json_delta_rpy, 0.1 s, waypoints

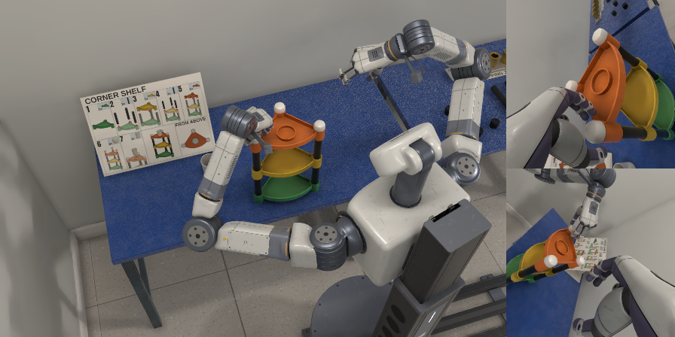R 410 -112 477, 36 0 -93, 34 93 13, 60, tips 15 9 124, 24 84 125, 7 84 125, -10 40 66, -21 39 59. L 478 195 347, 29 8 -95, -26 97 1, 49, tips 15 -14 124, 24 -79 126, 6 -79 125, -10 -41 65, -22 -39 59. Base. Camera -434 703 1632, 51 -28 -81, -52 -86 -3

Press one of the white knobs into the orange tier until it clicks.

{"right": {"position": {"x": 0.0, "y": 0.3, "z": -0.4}, "rotation": {"roll": 0.1, "pitch": -0.3, "yaw": -0.4}, "grip": 0.63, "thumb": {"thumb_x": 0.0, "thumb_y": -0.1, "thumb_z": 0.0}, "index": {"index_x": 0.0, "index_y": 0.2, "index_z": 0.0}, "middle": {"middle_x": 0.2, "middle_y": 0.0, "middle_z": 0.0}, "ring": {"ring_x": -0.1, "ring_y": 0.2, "ring_z": 0.0}, "little": {"little_x": 0.3, "little_y": 0.0, "little_z": 0.0}}, "left": {"position": {"x": -0.1, "y": 0.1, "z": 21.4}, "rotation": {"roll": 0.5, "pitch": -0.5, "yaw": 0.0}, "thumb": {"thumb_x": 0.6, "thumb_y": 0.1, "thumb_z": -0.1}, "index": {"index_x": 0.0, "index_y": 0.2, "index_z": 0.0}, "middle": {"middle_x": 0.0, "middle_y": -0.1, "middle_z": 0.0}, "ring": {"ring_x": 0.0, "ring_y": 1.1, "ring_z": 0.5}, "little": {"little_x": 0.2, "little_y": -0.1, "little_z": 0.4}}, "base": {"forward": -0.2, "left": -0.6, "turn_left": 0.0}}
